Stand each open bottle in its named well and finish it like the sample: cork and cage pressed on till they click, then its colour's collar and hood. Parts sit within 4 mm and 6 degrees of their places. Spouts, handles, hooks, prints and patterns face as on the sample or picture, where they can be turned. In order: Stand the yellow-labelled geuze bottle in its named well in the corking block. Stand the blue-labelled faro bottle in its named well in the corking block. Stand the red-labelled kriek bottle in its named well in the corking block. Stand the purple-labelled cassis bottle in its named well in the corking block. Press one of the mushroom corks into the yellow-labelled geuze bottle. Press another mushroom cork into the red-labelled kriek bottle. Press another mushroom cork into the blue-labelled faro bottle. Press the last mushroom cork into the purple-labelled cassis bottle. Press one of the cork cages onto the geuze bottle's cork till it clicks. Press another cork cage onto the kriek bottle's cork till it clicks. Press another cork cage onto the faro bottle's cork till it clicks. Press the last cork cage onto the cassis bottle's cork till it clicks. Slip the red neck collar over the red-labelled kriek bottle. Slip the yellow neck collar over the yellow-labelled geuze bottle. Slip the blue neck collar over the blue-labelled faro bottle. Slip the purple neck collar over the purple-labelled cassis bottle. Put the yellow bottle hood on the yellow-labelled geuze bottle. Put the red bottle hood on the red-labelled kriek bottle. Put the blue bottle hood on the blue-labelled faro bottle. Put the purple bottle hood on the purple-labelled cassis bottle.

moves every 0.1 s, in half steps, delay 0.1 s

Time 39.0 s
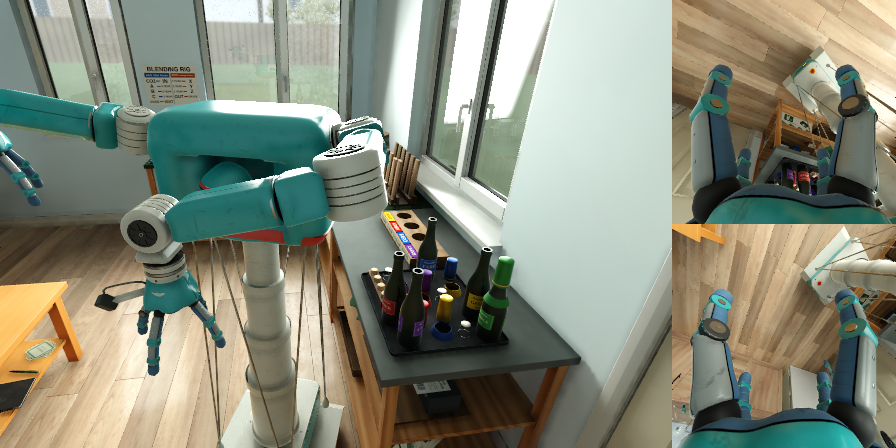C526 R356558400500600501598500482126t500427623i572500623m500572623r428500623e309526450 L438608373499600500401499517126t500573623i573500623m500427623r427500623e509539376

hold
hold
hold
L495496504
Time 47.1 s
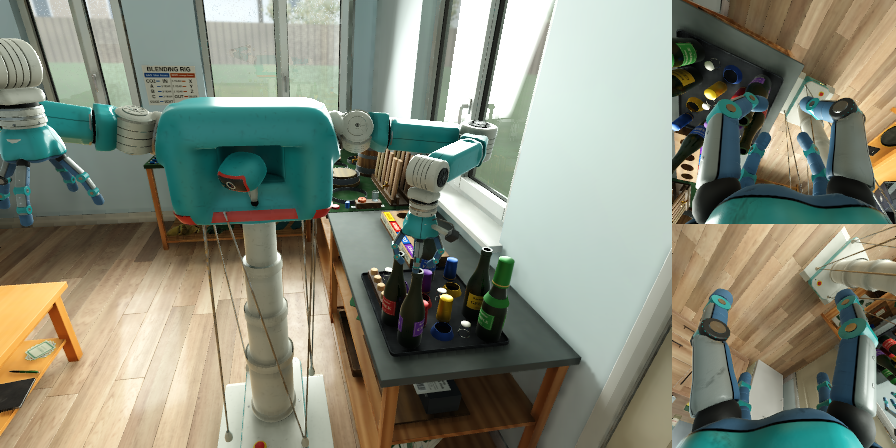C526 R380558398499600501599500515126t500427623i572500623m500572623r428500623e320526431 L549608435500600500481500402050t500532623i532500623m500468623r468500623e593556493

Le490568501
Le487570499
Le481572496
Le476574493
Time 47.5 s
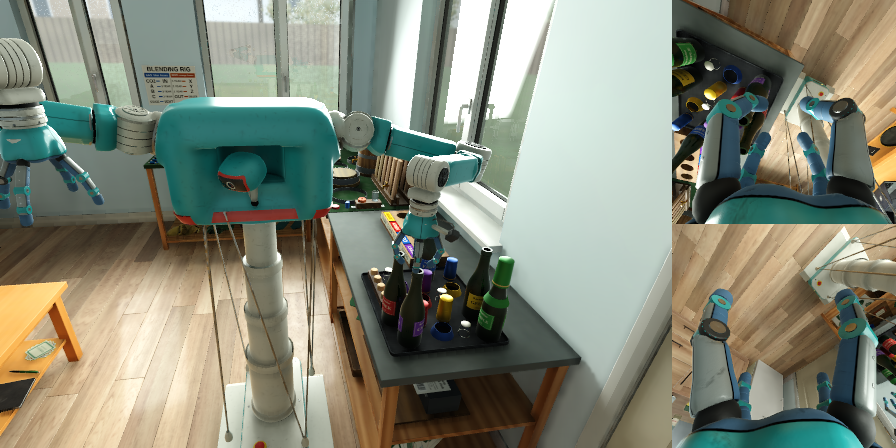C526 R380558398499600501599500515126t500427623i572500623m500572623r428500623e320526431 L549608435500600500481500402050t500532623i532500623m500468623r468500623e590571493

Le478560494
hold
hold
hold
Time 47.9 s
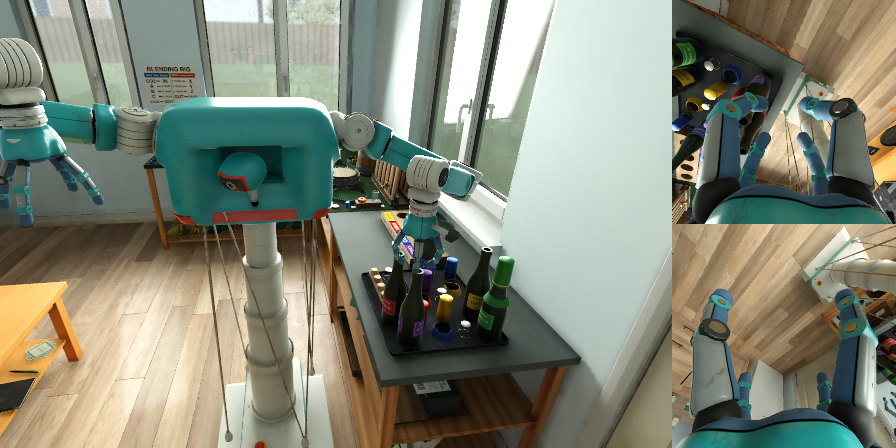C526 R380558398499600501599500515126t500427623i572500623m500572623r428500623e320526431 L550608435500600500481500402050t500532623i532500623m500468623r468500623e587578492

L512500511500492500500e510484519
L530502524500482500500e519460543
L548506541500474500500e527430570
L561510551500468500500e527402589
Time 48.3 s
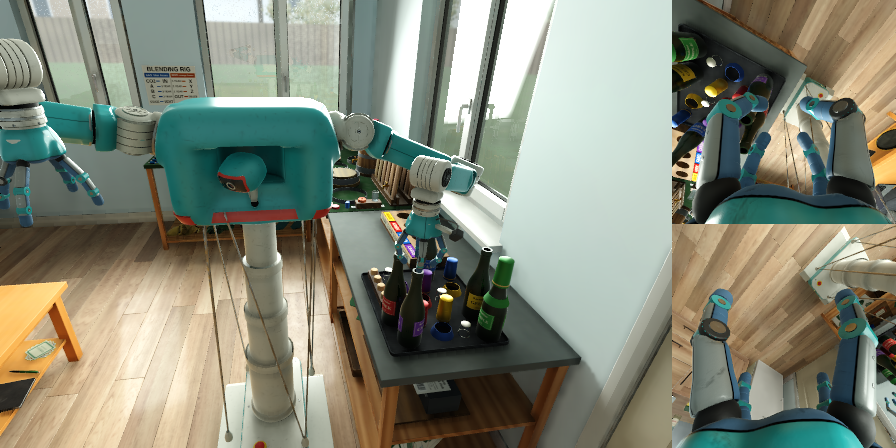C526 R380558397499600501599500515126t500427623i572500623m500572623r428500623e320526431 L554609438500600500490500401050t500532623i532500623m500468623r468500623e591570501

L569510558500466500500e514414596
L573510562500464500500e499444594
L574512563500464500500e488482590
L573514565500464500500
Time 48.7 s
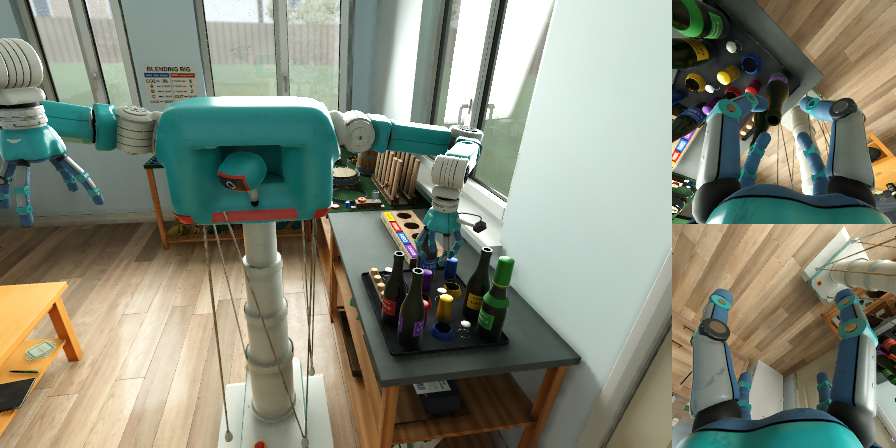C526 R380559398499600501599500515126t500427623i572500623m500572623r428500623e320526430 L569612450500600500516500401050t500532623i532500623m500468623r468500623e592557522

L575514566501464498500
L575512566501466498500
L573512565501466498500
L573512565501464498500
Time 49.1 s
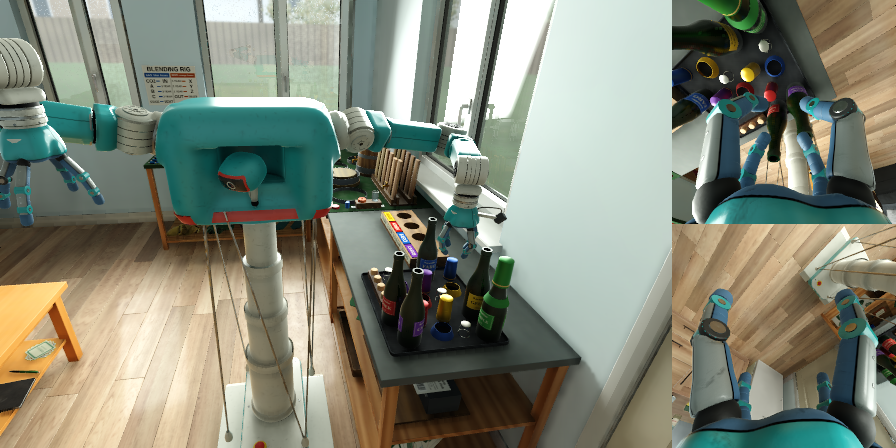C526 R380558398499600501599500515126t500427623i572500623m500572623r428500623e320526430 L586615464500600499542499409050t500532623i532500623m500468623r468500623e586562539

L573512565503464499500
L573512565503464499500
L572514564501464498500e473528535
L569514560500466500500
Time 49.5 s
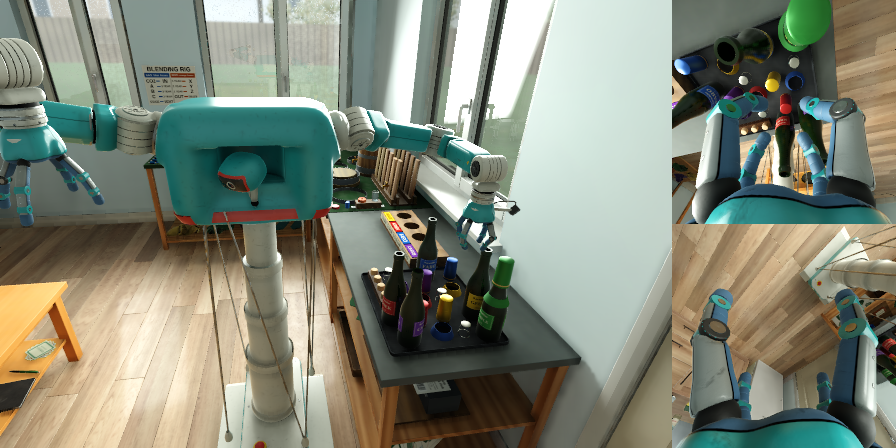C526 R380558398499600501599500515126t500427623i572500623m500572623r428500623e320526430 L602618478500600500565500424050t500532623i532500623m500468623r468500623e580566549

L563514555500466500500
L551514543501466498500
L533516528501472498500
L517514514501480498500
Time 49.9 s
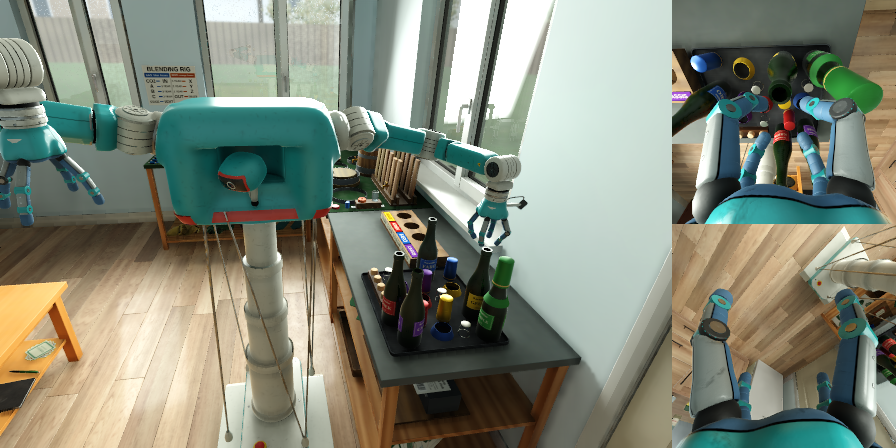C526 R380558398499600501599501515126t500427623i572500623m500572623r428500623e320526431 L615622489500600500582500443050t500532623i532500623m500468623r468500623e578568552

L506508506
L501502503
L499498502500500500500
hold
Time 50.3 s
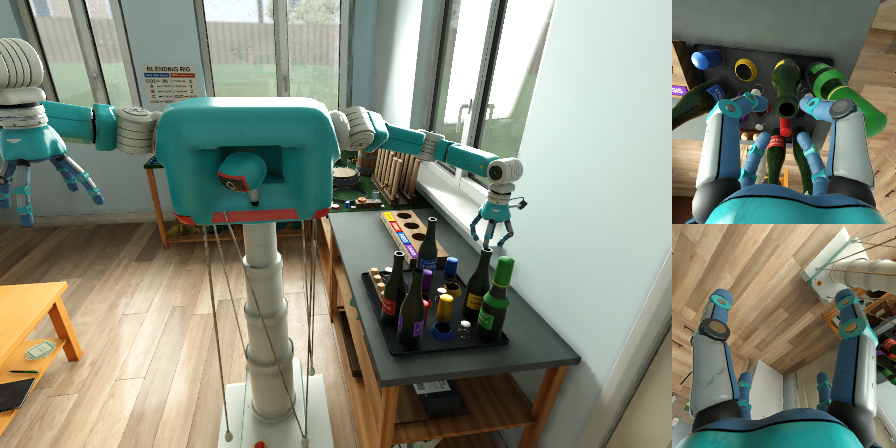C526 R380558398499600501599501515126t500427623i572500623m500572623r428500623e320526431 L616624490500600501586500449050t500532623i532500623m500468623r468500623e577569552

hold
hold
hold
L500496500
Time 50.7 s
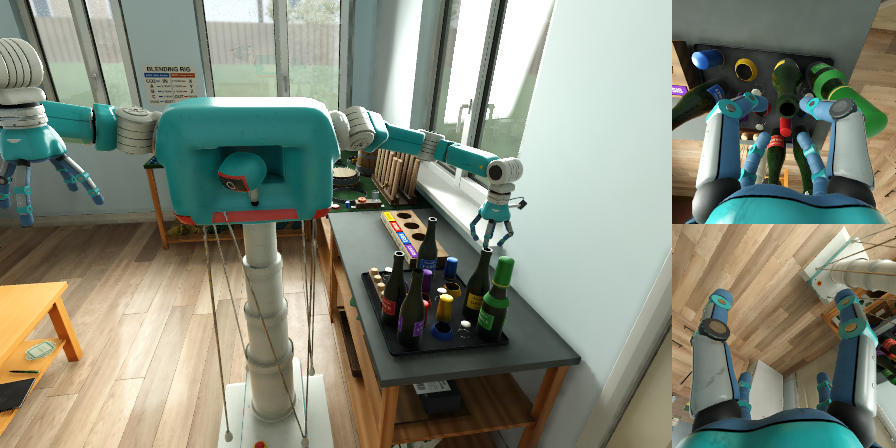C526 R380558398499600501599501515126t500427623i572500623m500572623r428500623e320526431 L616623490500600500586500449050t500532623i532500623m500468623r468500623e577569552

hold
hold
hold
L501514498i499500500m500502500r501500500
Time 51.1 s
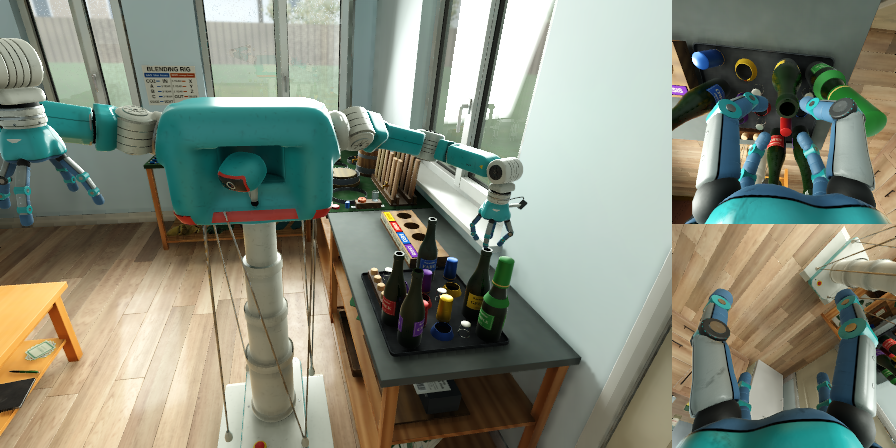C526 R380558398499600501599501515126t500427623i572500623m500572623r428500623e320526431 L616623490500600500586500449050t500532623i532500623m500468623r468500623e577569552

L501532494t500493498i489500497m500511497r511500497
L502546497t500498500i497500500m500503500r503500500
L501550498t500494499i491500498m500509498r509500498
L500544500t500486495i480500492m500520492r520500492
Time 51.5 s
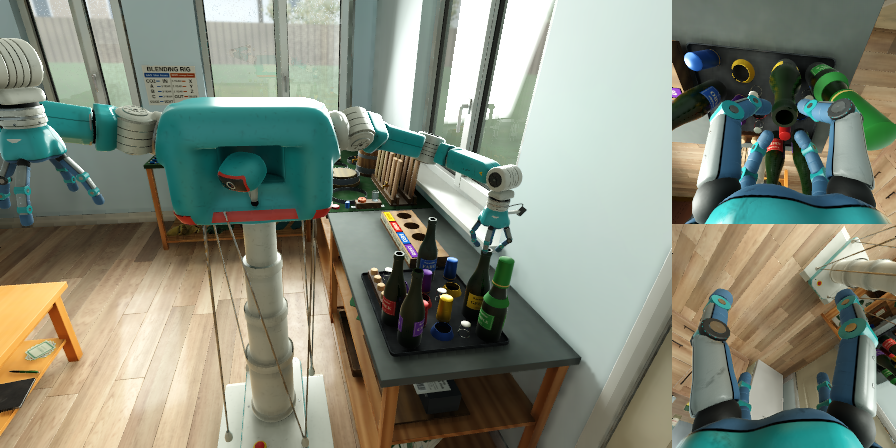C526 R380558398499600501599501515126t500427623i572500623m500572623r428500623e320526431 L617631489500600501586500449041t500528622i526500622m500474622r474500622e577573550

L500532500t500499500i497500500m500503500r503500500
L499516502t500504502i507500503m500492503r493500503
Lt500502502i501500502m500499502r499500502
Lt500489496i484500493m500516493r516500493
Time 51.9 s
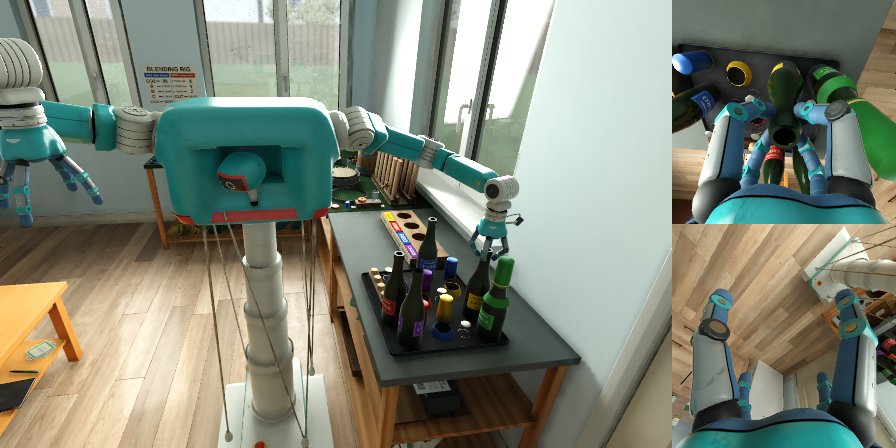C526 R380558398499600501599500515126t500427623i572500623m500572623r428500623e320526431 L617637489500600501586500449036t500526622i524500622m500477622r476500622e577575549

Lt500479490i470500483m500530483r530500483
Lt500503502i503500502m500496502r496500502
Lt500496499i491500497m500507498r509500497
L500496500t500486493i478500488m500520489r522500488
